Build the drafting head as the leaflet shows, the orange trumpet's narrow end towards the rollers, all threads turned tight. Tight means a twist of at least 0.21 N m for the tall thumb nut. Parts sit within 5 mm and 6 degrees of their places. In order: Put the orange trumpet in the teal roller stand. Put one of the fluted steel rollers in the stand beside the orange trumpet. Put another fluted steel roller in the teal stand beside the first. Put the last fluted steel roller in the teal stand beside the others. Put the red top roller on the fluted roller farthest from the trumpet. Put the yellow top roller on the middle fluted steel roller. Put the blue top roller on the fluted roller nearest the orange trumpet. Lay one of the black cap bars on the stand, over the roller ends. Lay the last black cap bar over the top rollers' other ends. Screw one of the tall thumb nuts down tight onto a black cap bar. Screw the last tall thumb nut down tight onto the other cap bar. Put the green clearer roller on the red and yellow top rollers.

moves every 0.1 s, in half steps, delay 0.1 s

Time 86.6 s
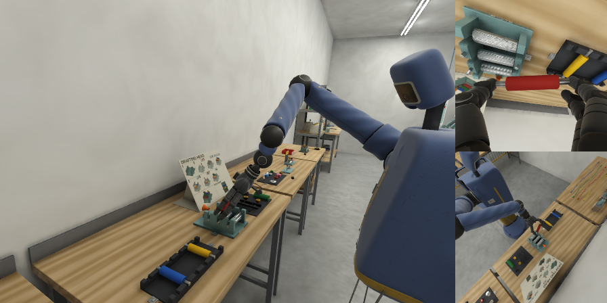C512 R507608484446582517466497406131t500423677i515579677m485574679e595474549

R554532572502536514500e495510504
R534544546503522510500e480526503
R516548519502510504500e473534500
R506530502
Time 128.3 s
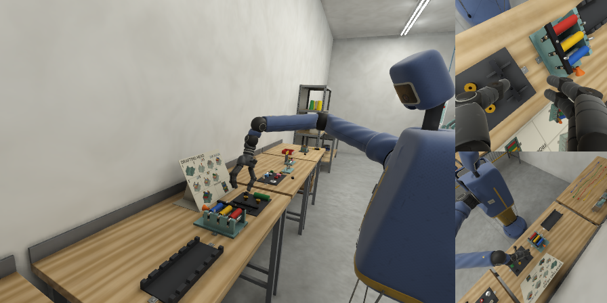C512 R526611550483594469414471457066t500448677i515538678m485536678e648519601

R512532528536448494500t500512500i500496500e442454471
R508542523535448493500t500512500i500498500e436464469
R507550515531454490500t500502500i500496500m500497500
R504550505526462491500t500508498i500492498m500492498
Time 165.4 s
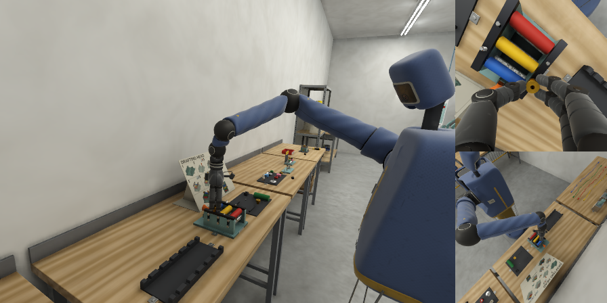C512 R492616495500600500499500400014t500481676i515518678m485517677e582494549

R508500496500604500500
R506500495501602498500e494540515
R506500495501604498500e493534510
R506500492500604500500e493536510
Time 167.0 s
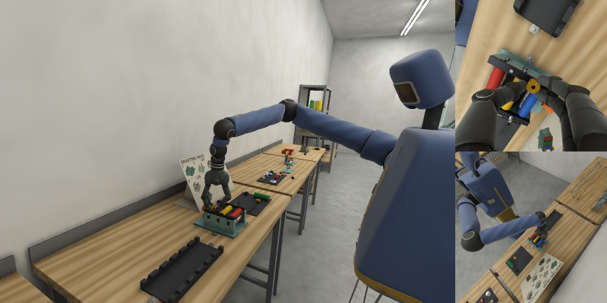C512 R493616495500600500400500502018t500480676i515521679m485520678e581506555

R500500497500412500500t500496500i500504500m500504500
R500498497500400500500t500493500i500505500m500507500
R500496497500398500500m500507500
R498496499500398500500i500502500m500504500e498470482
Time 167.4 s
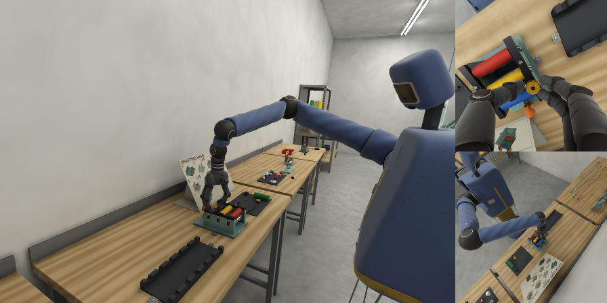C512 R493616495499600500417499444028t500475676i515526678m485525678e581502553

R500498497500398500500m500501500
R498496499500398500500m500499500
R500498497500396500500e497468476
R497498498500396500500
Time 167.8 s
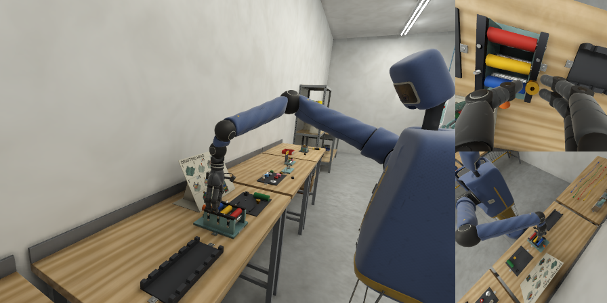C512 R493617495500600499486499401032t500472676i515527678m485527678e582493548

R498498496500394500500
R500496497500394500500e498464472
R500496497500394500500
R500496497502394501500
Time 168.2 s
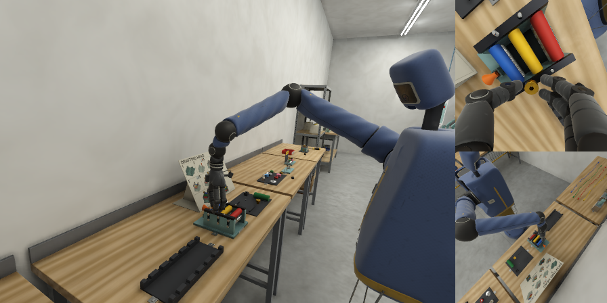C512 R492617495501600500550499413032t500472676i515527678m485527678e582487544

R499498494500394500500e497464466
R501498496500392500500
R500496497500392500500
R501498496500390500500e499464460
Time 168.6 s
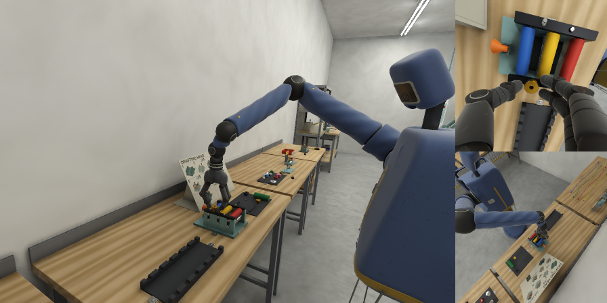C512 R492617495501600500596499473032t500472676i515527678m485527678e582478537

R499496494499388502500
R501496496499390502500e499464453
R501496496500390500500
R501496496500390500500
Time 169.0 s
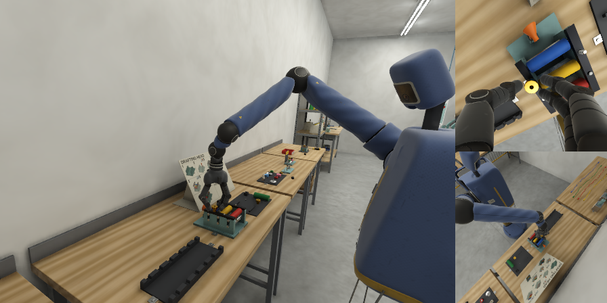C512 R492617495500600500587500550032t500472676i515527678m485527678e582470528

R502498494500388500500
R504498498499388502500
R504498498500388500500e496470443
R501496498500386500500
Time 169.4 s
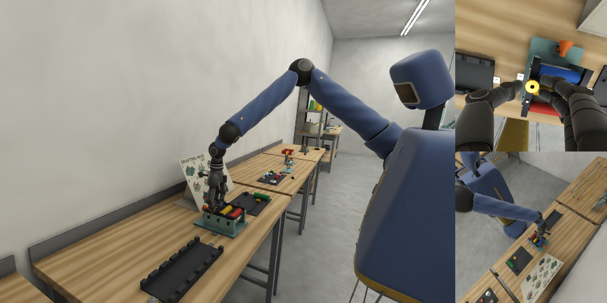C512 R492617494500600500524500597032t500472676i515527678m485527678e582463517

R501496496500392500500
R502496497500398500500
R503498500499424502500
R501498498499462502500
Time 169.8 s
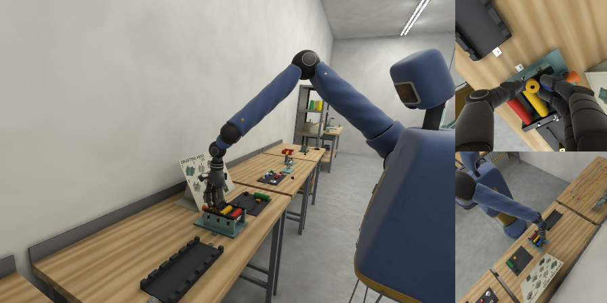C512 R493617494500600500446500584032t500472676i515527678m485527678e582456503

R501498498500490500500
hold
hold
R502498497500502500500t500507500i500491499m500492500e497510518
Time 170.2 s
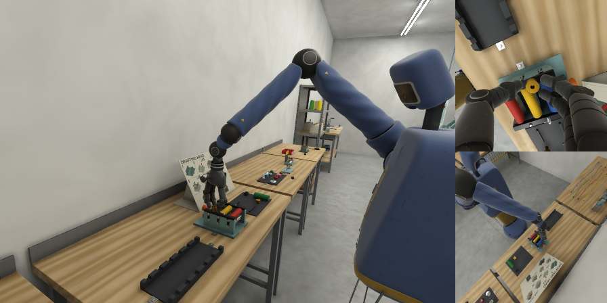C512 R493617494500600500442500582032t500472676i515527678m485527678e582456502

R502498497500504500500t500511500i500487499m500488500e497512525
R502498497500506500500t500511500i500487500m500488500e498512520
R501498498500510500500t500500499i500500499m500500499
R501498496500528500500t500507496i500494497m500496497
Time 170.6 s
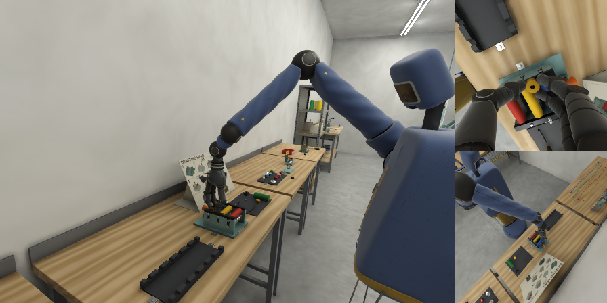C512 R493616494500600500445500584017t500479677i515520679m485519679e582457506

R501498496500550500500t500517491i500487493m500489494
R500498497500580500500i500486494m500487495
R500498497500600500500t500517493i500485494m500486495
R498496499500612500500t500518493i500483494m500485495
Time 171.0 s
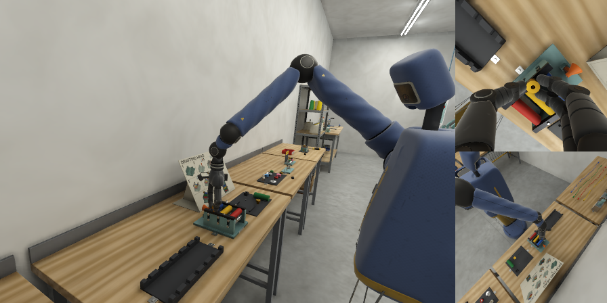C512 R493617494500600500485500599015t500481675i515519677m485518677e582460512

R498496499500614500500t500521491i500481493m500484494e493538551
R498498499501614498500
R498498499501614498500m500486494
R500498500500614500500i500482493
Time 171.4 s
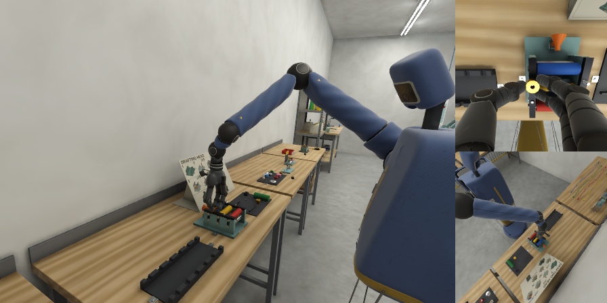C512 R492617494500600500562500578015t500480675i515518677m485517677e582466523

R500498500500612500500e497544547
R502498501500612500500
R502498501501610498500
R502498501501610498500e496544537
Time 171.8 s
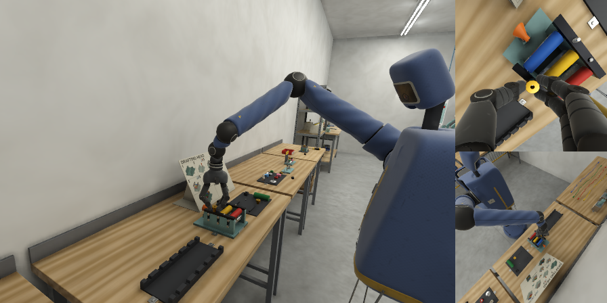C512 R492617494500600499600500509015t500480675i515518677m485517677e582475534

R503498500501608498500
R504498501500608500500
R504498501500608500500e496546534
R506500499501608498500
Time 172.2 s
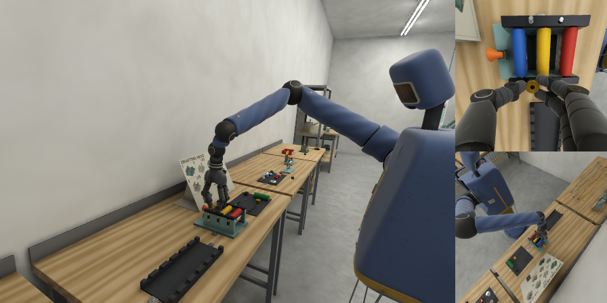C512 R492617495500600499577500437015t500480675i515518677m485517677e582484542

R506498499501606498500
R507498497500604500500e497542525
R507500497500604500500
R507498497501604498500
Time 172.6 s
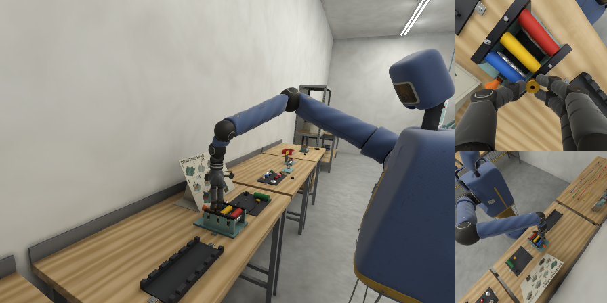C512 R492617495500600499512499401015t500480675i515518677m485517677e582492548

R507500497501604498500e495540518
R506500495500604500500
R507500493500604500500
R505500493500602500500e493536510
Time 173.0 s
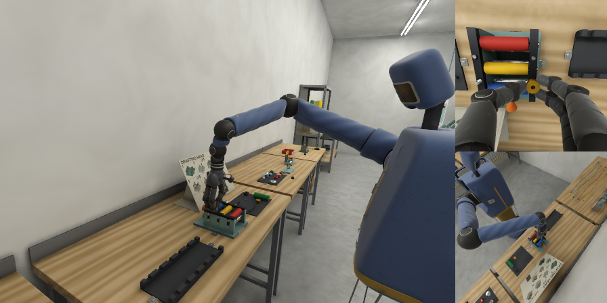C512 R493617496499600499441499419015t500481675i515519678m485518677e582500553

R505500493501602498500
R504498491501604498500
R503500492500602500500e493534507
R503500492500580500500
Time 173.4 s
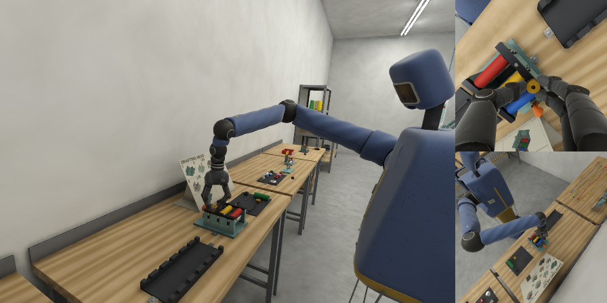C512 R493617495500600500402500480015t500482675i515519678m485518677e581507555

R502500494500542500500
Ri500480492
hold
hold
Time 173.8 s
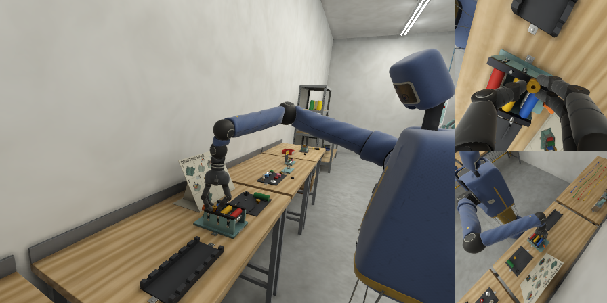C512 R493617495499600500400499508015t500482675i515519678m485518677e581510556

Rt500510496i500490496m500492497e496494492
R501500496501494498500t500501500i500499500m500499500e495482487
R499498494501482498500t500499500i500501500m500502500e497470483
R499498494500464500500t500497500i500502500m500502500e497486490
R500500497500436500500t500497500i500503500m500504500
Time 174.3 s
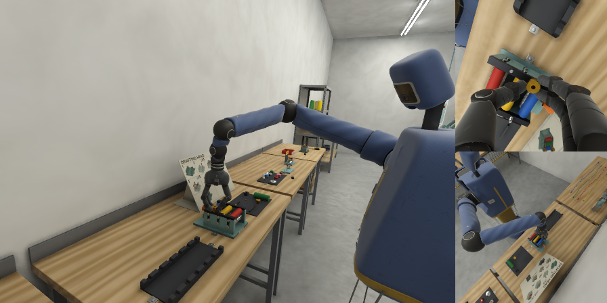C512 R493617495500600500400500504018t500480676i515521678m485519677e581506554

R500500497500412500500t500495500i500505500m500505500
R500498497500400500500t500495501i500505500m500506501e501474488
R500496497500398500500t500496501i500503500
R498496499500398500500t500497501m500502501e500468483
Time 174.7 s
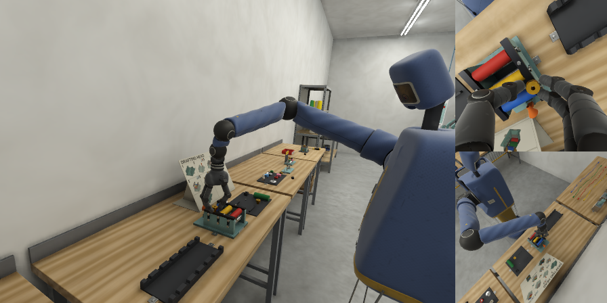C512 R493617495500600500414500450027t500475676i515525678m485524677e581502553

R500498497500396500500
R498498499500396500500e501464478
R498498499500394500500
R498496499500396500500
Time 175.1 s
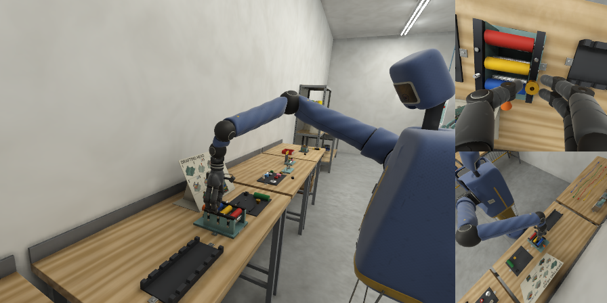C512 R493617495500600500471500404031t500473677i515527678m485527678e582494549

R500496497500396500500e498466474
R498496496500394500500
R498496496500394500500e499462467
R499498494500394500500
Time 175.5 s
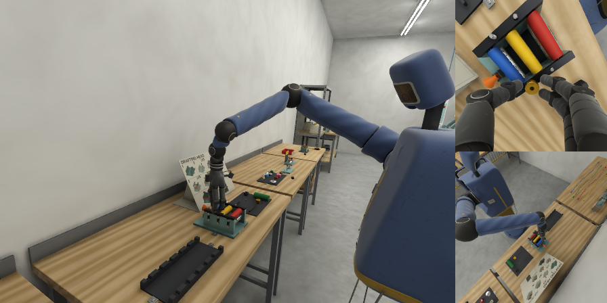C512 R492617495501600500544500410032t500472677i515527678m485527678e582486543

R501498496499394502500
R499498494499392502500e498464464
R500496497500392500500
R501496496500390500500
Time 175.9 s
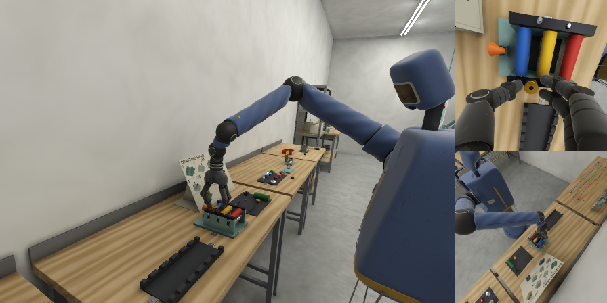C512 R492617495500600500594500466032t500472677i515527678m485527678e582478537

R501496496500390500500e498464457
R501496496499390502500
R501498496499390502500
R502498497500388500500e496468451
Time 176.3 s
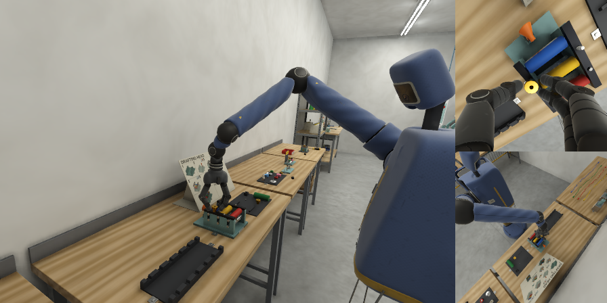C512 R492617494500600500590500543032t500472677i515527678m485527678e582470527

R502498497502386501500
R502496497502386501500
R502496497500384500500e496474443
R502496497500386500500
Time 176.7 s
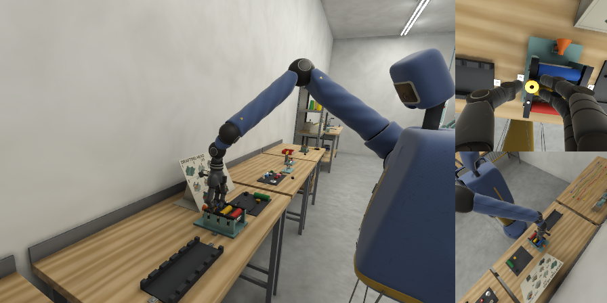C512 R492617494500600501530499595032t500472677i515527678m485526678e582462516

R502496497500392500500
R503498500500400500500
R503498500500430500500
hold
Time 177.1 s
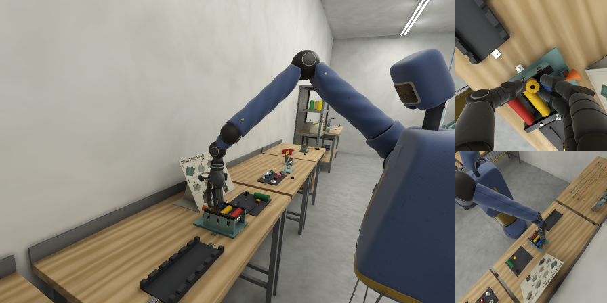C512 R493617494500600501454499589032t500472677i515527678m485526678e582457504

hold
R501498498500500500500
hold
hold
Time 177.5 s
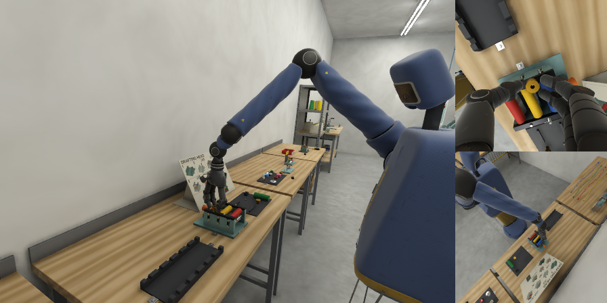C512 R493617494500600500443500582032t500472677i515527678m485526678e582456502

R501498496500502500500t500503500i500498500m500497500e496512519
Rt500511500i500489500m500489500e496516529
R502500497500506500500t500512500i500488500m500487500
R502498497500512500500t500507500i500492500m500493500e497518532
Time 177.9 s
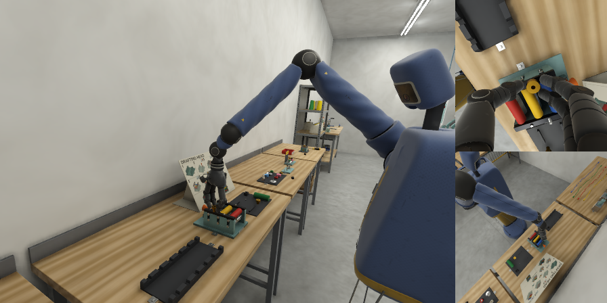C512 R493617494500600500443500582026t500476677i515524678m485524678e582457505

R501498496500530500500t500506497i500497498m500496498e498532558
R500500497500550500500t500514492i500489494m500489494e498550587
R500500497500574500500t500521489i500483492m500483492e497556588
R500498497500594500500t500522489i500482492m500482492
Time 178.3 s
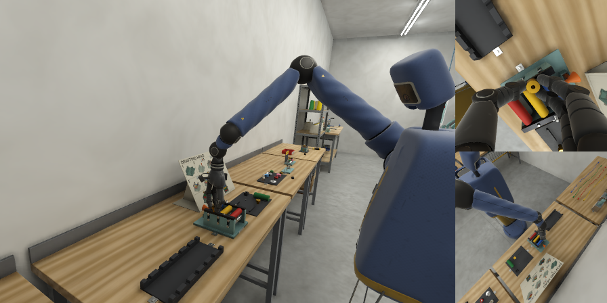C512 R493617494500600500461500592017t500481676i515520678m485519678e582462516

R500496497500604500500t500523490i500481493m500482493
R498496499500610500500i500482493
R498498499501612498500
R498496499501610498500
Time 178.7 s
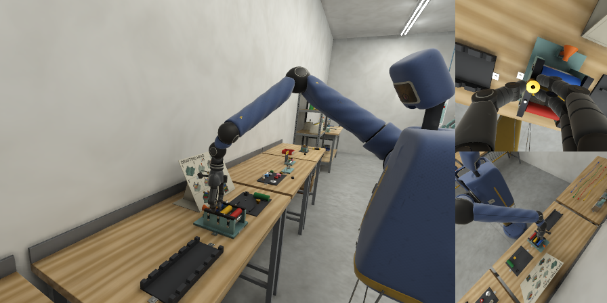C512 R492617494500600500532500595015t500481676i515519677m485517677e582471530

R500498500500608500500e495544535
R500498500500608500500
R502498501500610500500
R502498501500610500500
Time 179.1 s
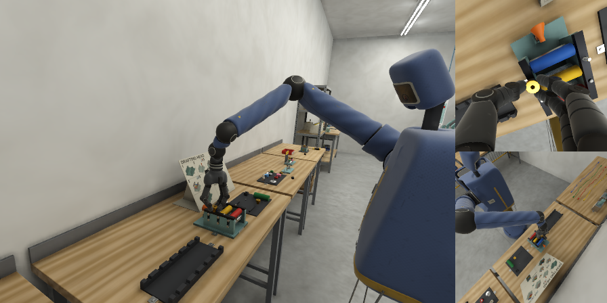C512 R491617494500600500593500536015t500481676i515519677m485517677e582482540

R503498502501610498500e494544530
R504498501501608498500
R504498501501608498500
R504498501500602500500e497532518
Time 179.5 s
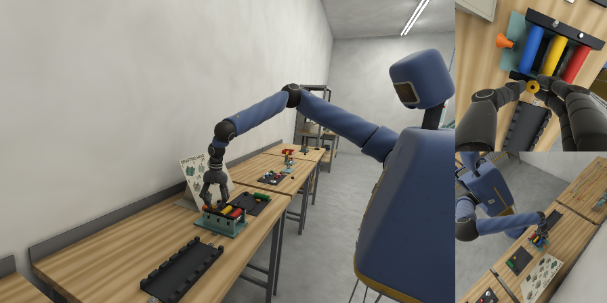C512 R491617495500600500595500468015t500481676i515519677m485517677e581489545

R506498499500594500500e497520508
R506498499501590498500
R507498497501596498500
R507500497500600500500e496538519
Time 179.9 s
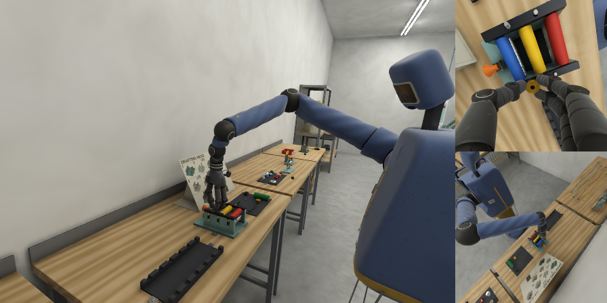C512 R492617495500600500552500414015t500481676i515518677m485517677e581494549

R507498497500602500500
R508498496500602500500
R508500496500582500500
R506500495501542498500
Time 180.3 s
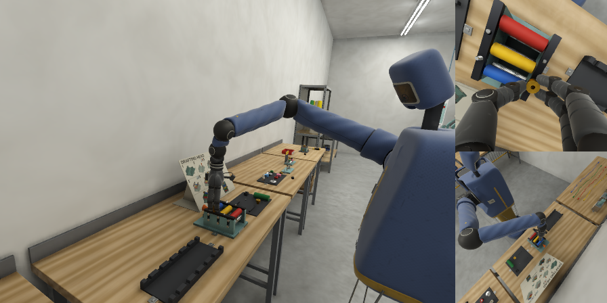C512 R492617496499600500482500402015t500481676i515519677m485517678e581502553

hold
hold
R505498493500512500500t500524488i500481492m500482492e499486492
R505498493500526500500t500525487i500480492m500481492e500472486
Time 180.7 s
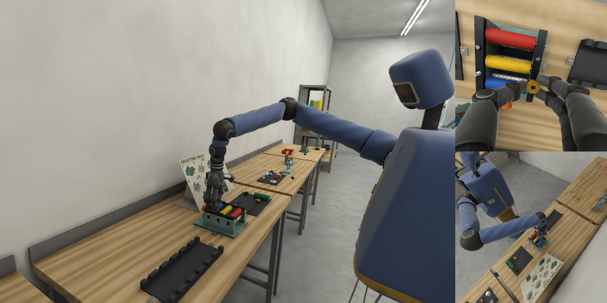C512 R492617496500600500463500407015t500481676i515519677m485518678e581504554

R505498493500532500500e500468483
R505498493500530500500t500525488e500472483
R505498493500530500500e498486489
R505498493500532500500e497504498
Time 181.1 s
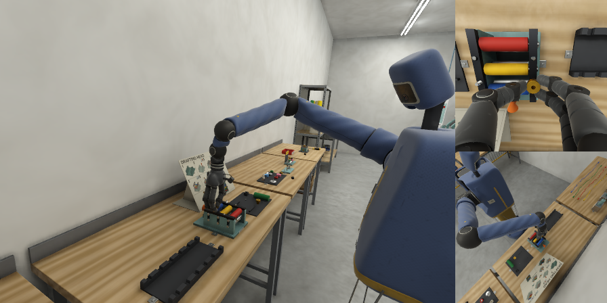C512 R493617496500600500444500417014t500482676i515519677m485518678e582497551

R505498493498532499500e495514504
R505498493498532499500
R503498492500532500500
R503498492501532498500
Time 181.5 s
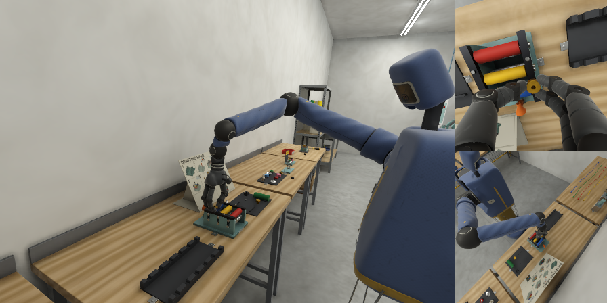C512 R493617496500600499426499432014t500482676i515520677m485518678e582498552

R503498492501530498500e494496491
R503498492500532500500e496482485
R503498492500532500500e498486489
R503498492500530500500
